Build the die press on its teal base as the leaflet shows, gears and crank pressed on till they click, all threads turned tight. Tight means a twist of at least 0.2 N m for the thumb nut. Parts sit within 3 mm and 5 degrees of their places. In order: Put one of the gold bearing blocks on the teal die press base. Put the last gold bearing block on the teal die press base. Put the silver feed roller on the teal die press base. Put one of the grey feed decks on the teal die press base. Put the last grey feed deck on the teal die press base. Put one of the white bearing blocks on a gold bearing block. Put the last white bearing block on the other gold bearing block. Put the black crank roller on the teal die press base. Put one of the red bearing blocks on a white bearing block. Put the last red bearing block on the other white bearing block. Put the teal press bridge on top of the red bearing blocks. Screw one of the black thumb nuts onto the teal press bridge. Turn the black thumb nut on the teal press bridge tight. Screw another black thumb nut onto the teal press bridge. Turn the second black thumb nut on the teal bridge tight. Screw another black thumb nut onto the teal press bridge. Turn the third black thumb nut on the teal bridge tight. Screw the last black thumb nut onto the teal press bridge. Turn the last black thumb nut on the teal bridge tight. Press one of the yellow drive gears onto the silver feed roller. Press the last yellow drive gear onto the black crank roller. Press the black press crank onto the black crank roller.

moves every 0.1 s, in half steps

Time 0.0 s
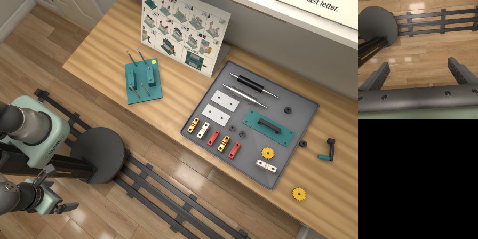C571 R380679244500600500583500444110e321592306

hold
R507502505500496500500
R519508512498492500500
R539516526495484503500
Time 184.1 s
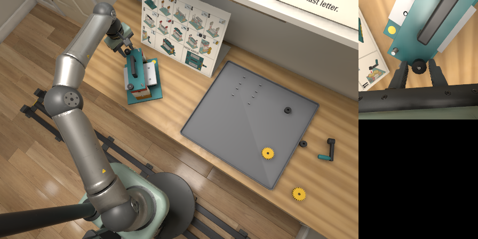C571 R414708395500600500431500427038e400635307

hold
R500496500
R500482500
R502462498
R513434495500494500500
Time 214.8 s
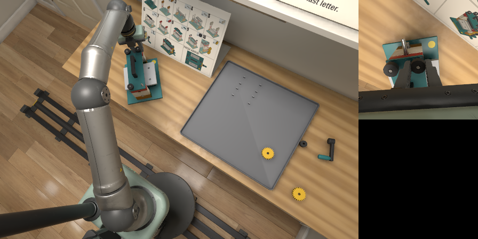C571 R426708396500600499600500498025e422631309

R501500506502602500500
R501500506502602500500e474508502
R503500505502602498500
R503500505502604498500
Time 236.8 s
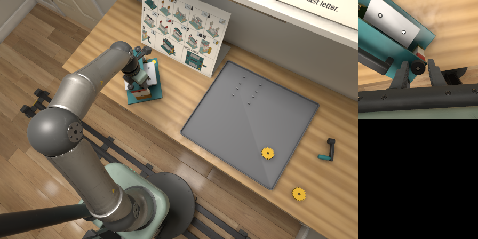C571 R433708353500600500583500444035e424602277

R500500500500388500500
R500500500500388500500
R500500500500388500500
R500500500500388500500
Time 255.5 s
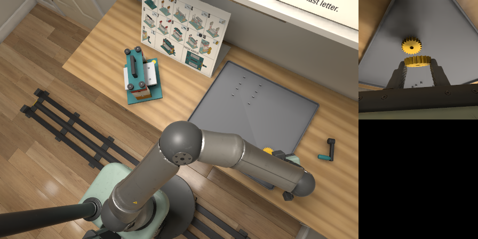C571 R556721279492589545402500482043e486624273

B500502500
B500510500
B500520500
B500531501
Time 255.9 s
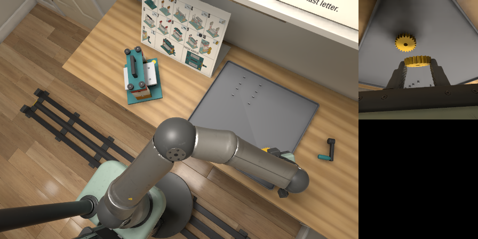C571 R551721282492589545402500482043e482624276

B501540501
B501548501
B500554501
B501559501
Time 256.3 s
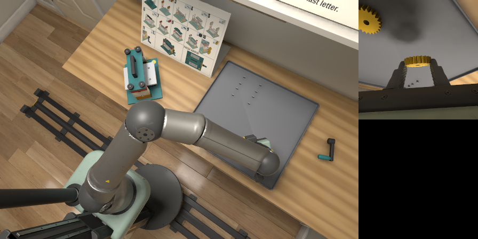C571 R533721295492589545402500482043e465624287

B502563501
B501566501
B501565501
B501563501
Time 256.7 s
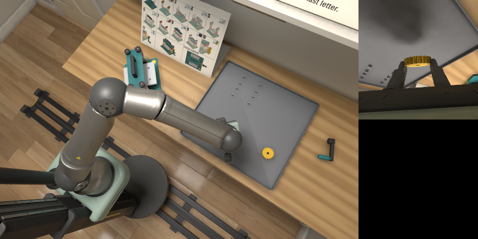C571 R509721312492589545402500481043e441624304

B501561500
B502556500
B501549501
B500542501
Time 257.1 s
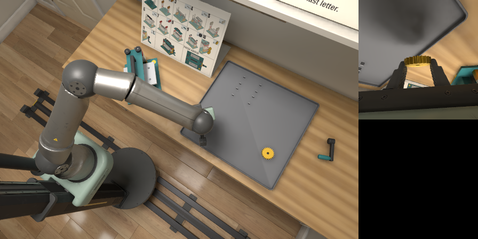C571 R488721325491589545402500481043e420624318

B501533501
B501523500
B500513500
hold
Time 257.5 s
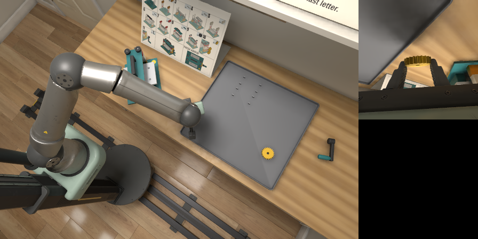C571 R481721331492589545402500481043e411624324

hold
hold
hold
hold
hold
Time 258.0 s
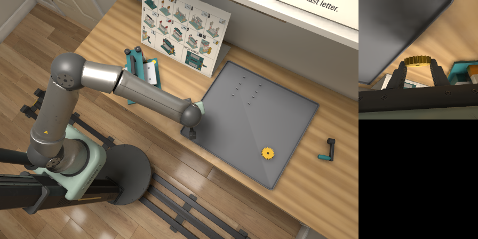C571 R481721331491589545402500481043e411624324

R490492509496500499500
R476482522491500498500
R456466539485500497500
R440454553479502497500
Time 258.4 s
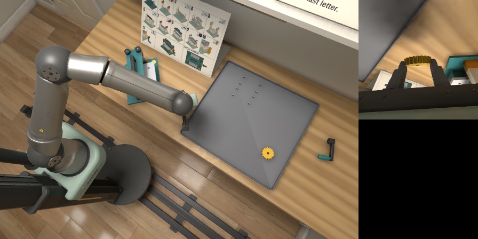C571 R474716337493593537402500481043e403619327

R428446564474502496500
R423444567470500495500e389466534
R423442567470500495500e390476531
R423442567472500494500e397482526
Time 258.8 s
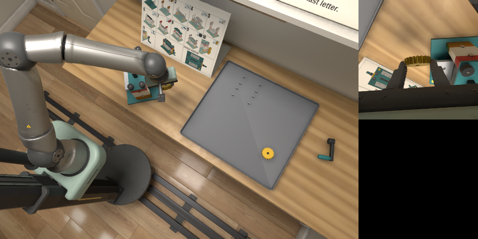C571 R457703352497599516402500482043e379611334

R423442567472500496500e405490524
R421444567470502497500
R417452566470502495500
R412460565472502494500
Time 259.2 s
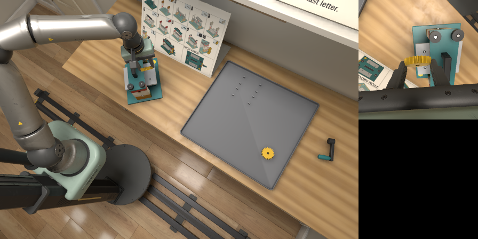C571 R439691367502600495401501483043e358610339

R406472565472504494500
R401482562472506492500
R399490560472506492500e424540534
R398494558472504494500e432546536
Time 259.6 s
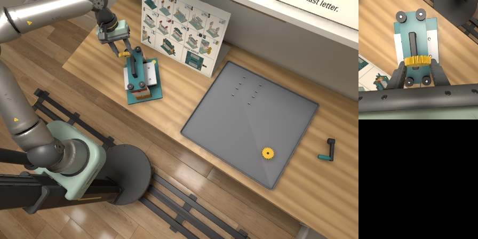C571 R417688381507596473401504487043e341616346

R398496558472504494500
R396496557472506494500
R396502559472506494500
R403512559472504496500
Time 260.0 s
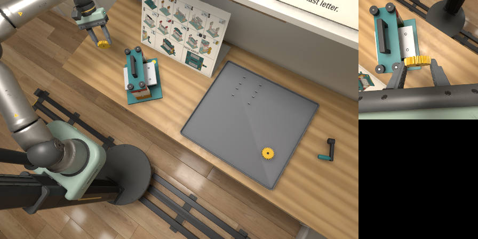C571 R394687394510588453401506490043e329627353

R423540557473502498500
R449572553478500501500
R488598538486500503500
R523610519495498505500
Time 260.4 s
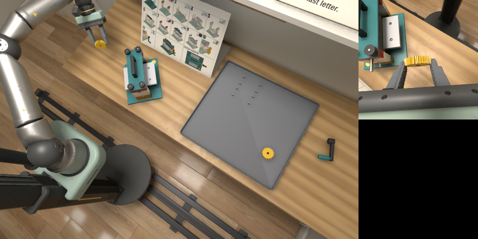C571 R386704404510580440401504489043e329643363

R547612510501496506500e526562535
R557606507503496505500
R569588507503496503500
R584568507
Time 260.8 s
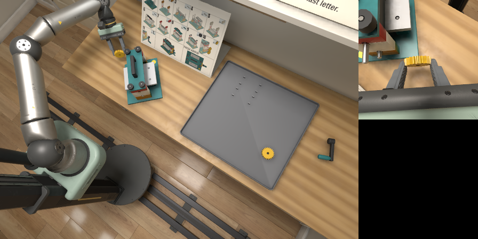C571 R400726405509580441401501486043e338656371

R590542508502498502500
R588520507502498502500
R569506505
R546500504
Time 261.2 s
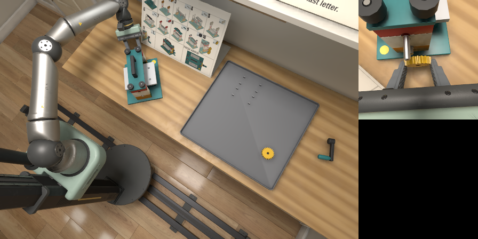C571 R417730406509581442401500485043e353663374

R523498501
hold
hold
hold
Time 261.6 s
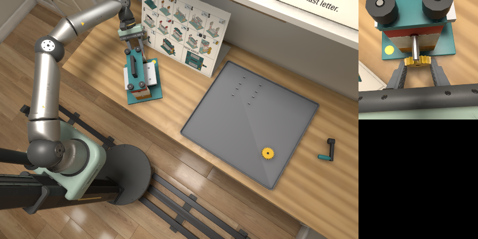C571 R419730407509581442401500485043e355663374

R501498494
R503498487
R503498487
R503500487
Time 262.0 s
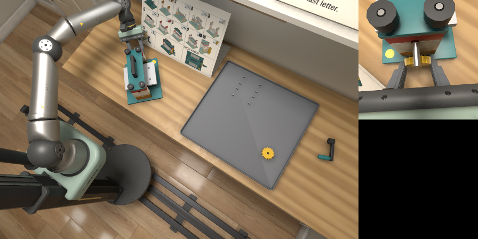C571 R419730404509581442401500485043e354662373

hold
hold
hold
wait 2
R501498494
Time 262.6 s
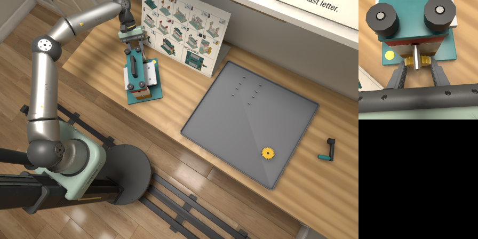C571 R419730403509581442401500485043e354662373

R503498487
R503498487
R502498489
hold
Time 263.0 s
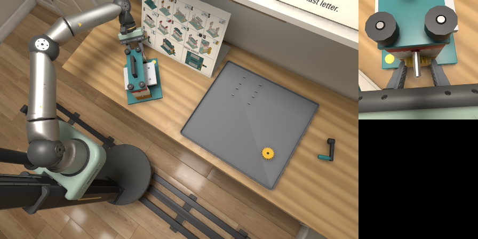C571 R419730401509581443401500485043e352660373

hold
R502498500
R501498504
R500498508
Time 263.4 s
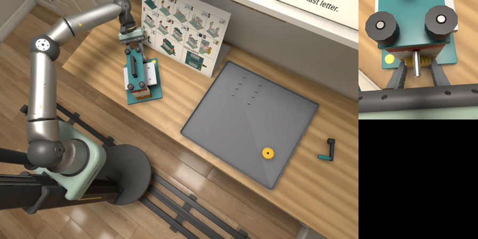C571 R420730402509581442401500485043e353660373

R499498513
hold
hold
hold
R500500502500500500500
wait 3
R500500500
hold
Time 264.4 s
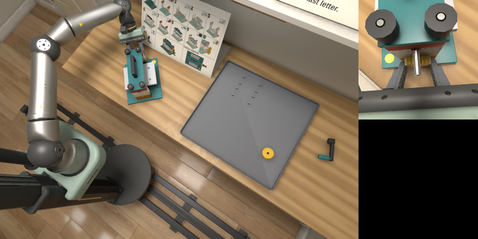C571 R420730402508581442401500486043e353661373

hold
hold
R500500500500500500513
hold
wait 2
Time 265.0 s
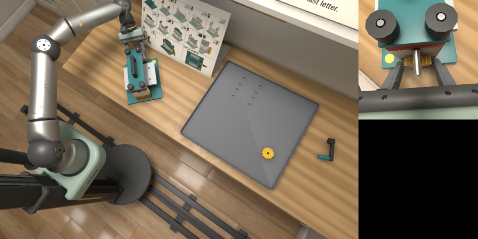C571 R420730402508581442401500486056e353661373

R499498504
R498488519500498500500
R497472531
R497442531
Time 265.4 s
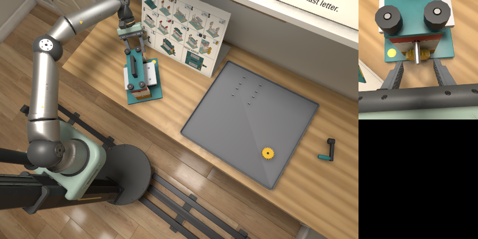C571 R419725406509581442401500485056e355661373

R497412523
R498390511
R505386497502502502500
R523396476509506502500
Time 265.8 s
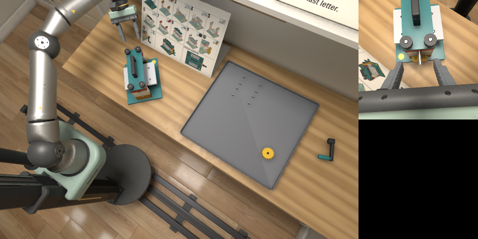C571 R420701408508582444401500486056e359653370

R544416459515510503500
R564456440523514503500e509438469
R578494429529516502500e510444471
R581514426531518501500
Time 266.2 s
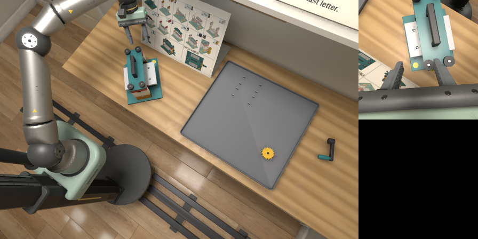C571 R435694394501591460400500497056e362639364

R583522425531518499500
R583524425529518500500
R583522425530516497500
R585520425530516495500
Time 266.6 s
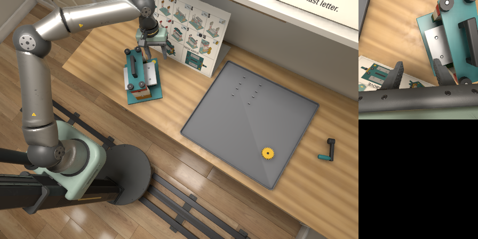C571 R453699377498598482401500511056e370629356

R585520425530518495500e553478469
R588522427530518495500e556484469
R586520427529518493508e561484463
R585518425529518493500e564486459
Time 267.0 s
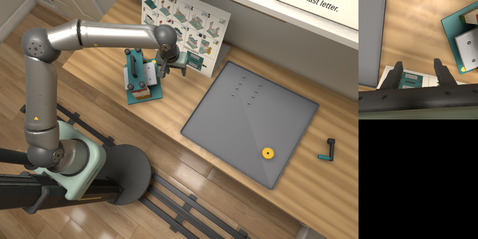C571 R473704360501600505403500525064e383625349

R587518425531518491500e568492456
R587520425530516489500e569496453
R587518425528516489500e571500451
R587518425528518489500e572506449
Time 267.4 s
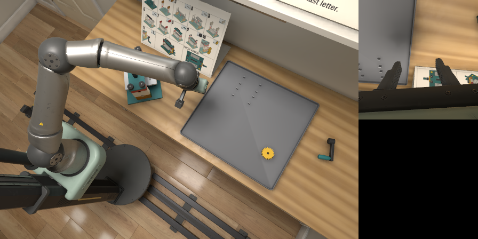C571 R492708343510596526407500537064e398624338

R589518424528518487500
R589518424527518485500
R589516424527518485500
R591516424527518485500e570528439
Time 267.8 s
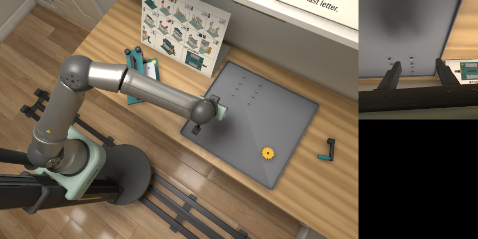C571 R512712326525587543413500550064e414628325

R591516424527518484500e568536439
R591516424525518482500e565540436
R591516422525518482500e562544430
R591516424527518482500e559550427
